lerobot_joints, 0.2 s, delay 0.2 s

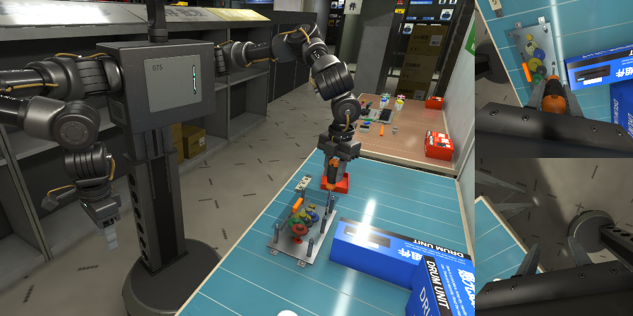R joints 108 61 -120 128 -73 -2 -116, 391 -390 181, 0 0 -100, -100 0 0, 55. L joints 108 9 -130 65 -63 31 -132, 651 194 234, 0 1 -100, 99 -15 0, 33. Torso joints 802. Base. Camera 977 -538 661, -63 63 -45, 70 71 2
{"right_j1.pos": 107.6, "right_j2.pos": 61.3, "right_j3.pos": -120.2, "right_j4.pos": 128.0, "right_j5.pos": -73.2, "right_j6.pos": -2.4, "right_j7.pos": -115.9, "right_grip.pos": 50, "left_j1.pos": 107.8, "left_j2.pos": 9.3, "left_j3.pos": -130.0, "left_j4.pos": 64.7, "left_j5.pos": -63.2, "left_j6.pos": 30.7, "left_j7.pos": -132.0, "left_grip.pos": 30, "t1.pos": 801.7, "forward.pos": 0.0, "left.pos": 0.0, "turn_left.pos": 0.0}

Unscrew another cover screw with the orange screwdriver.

{"right_j1.pos": 107.6, "right_j2.pos": 61.2, "right_j3.pos": -120.2, "right_j4.pos": 127.9, "right_j5.pos": -73.2, "right_j6.pos": -2.4, "right_j7.pos": -115.9, "right_grip.pos": 50, "left_j1.pos": 105.7, "left_j2.pos": 9.6, "left_j3.pos": -126.6, "left_j4.pos": 62.2, "left_j5.pos": -66.8, "left_j6.pos": 29.0, "left_j7.pos": -118.0, "left_grip.pos": 1, "t1.pos": 801.7, "forward.pos": -0.1, "left.pos": 0.0, "turn_left.pos": 0.0}
